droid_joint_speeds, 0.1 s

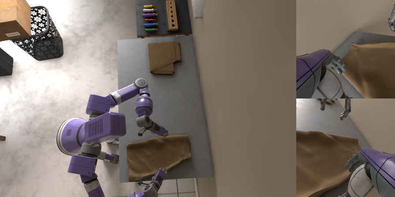R joints 112 60 -77 105 100 -61 -20, 516 -170 91, -4 1 -100, 48 88 -1, 70, tips 15 4 124, 21 89 125, 4 90 125, -13 90 122. L joints 104 46 -62 132 52 -94 68, 480 97 131, 3 -4 -100, -99 12 -3, 70, tips 15 -5 124, 21 -89 125, 4 -90 125, -12 -90 122. Torso joints 328. Base. Camera 479 -150 1627, -7 32 -95, 99 17 -2

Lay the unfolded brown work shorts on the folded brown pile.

[0.01, 0.09, -0.06, 0.37, -0.56, 0.20, 1.03, 0.27, 0.000, 0.000, 0.000, 0.000, 0.000, 0.000, 0.000, 0.000, 0.000, 0.000, 0.000, 0.000, -0.11, -0.18, -0.13, 0.10, -0.33, -0.22, 0.48, 0.27, 0.000, 0.000, 0.000, 0.000, 0.000, 0.000, 0.000, 0.000, 0.000, 0.000, 0.000, 0.000, 0.000, 0.000, 0.000, 0.00]
